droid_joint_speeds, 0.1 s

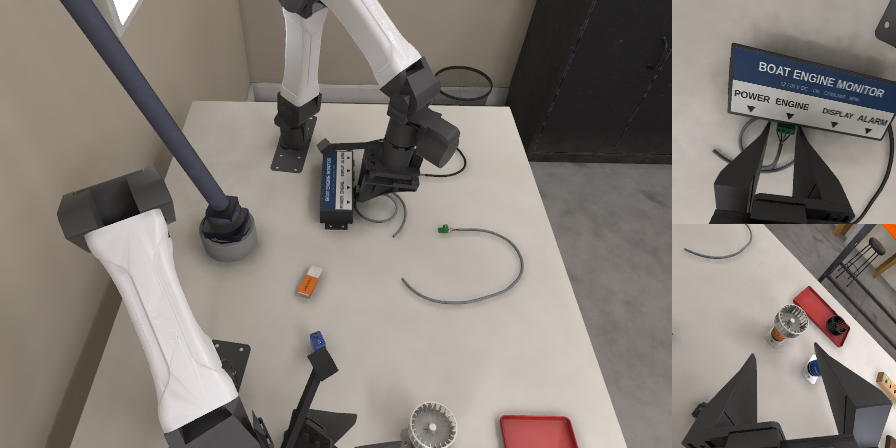R joints -52 -22 146 43 39 66, 293 -343 915, 71 36 -61, 70 -48 53, 75. L joints 33 8 120 59 85 40, 228 141 829, -14 -2 -99, -14 99 0, 34. Camera 277 -541 1524, -9 64 -76, 99 15 1

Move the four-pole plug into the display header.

[0.00, 0.00, 0.00, 0.00, 0.00, 0.00, 0.00, 0.00, 0.00, 0.00, 0.00, 0.00, 0.00, 0.79]
